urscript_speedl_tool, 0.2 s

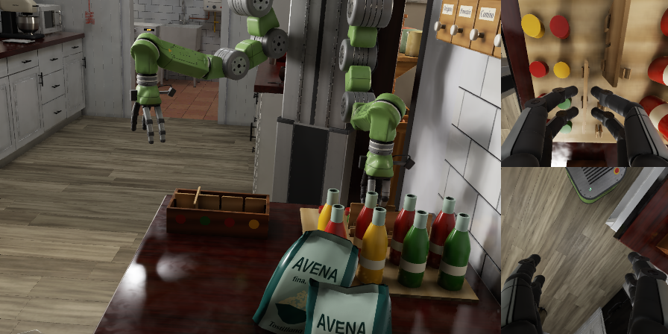R -293 439 1515, 0 100 0, 53 0 -85, 126, tips 18 -74 147, 18 74 147, -18 74 147, -18 -74 147. L 351 524 1230, 0 100 0, -4 0 -100, 18, tips 18 17 147, 18 -18 146, -18 -17 147, -18 19 146. Base. Camera 604, 2 33 94, 100 -6 0

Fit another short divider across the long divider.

speedl(in_tool([0.000, 0.000, 0.000, 0.00, 0.00, 0.00]), a=5) # right
rq_move(0) # right
set_thumb([0.000, 0.000, 0.000]) # right
set_index([0.000, 0.000, 0.000]) # right
set_middle([0.000, 0.000, 0.000]) # right
set_ring([0.000, 0.000, 0.000]) # right
speedl(in_tool([0.001, -0.001, 0.030, 0.00, 0.00, 0.00]), a=5) # left
rq_move(236) # left
set_thumb([0.000, -0.015, 0.000]) # left
set_index([0.000, 0.012, 0.000]) # left
set_middle([0.000, 0.015, 0.000]) # left
set_ring([0.000, -0.011, 0.000]) # left
set_base([0.000, 0.000, 0.00])
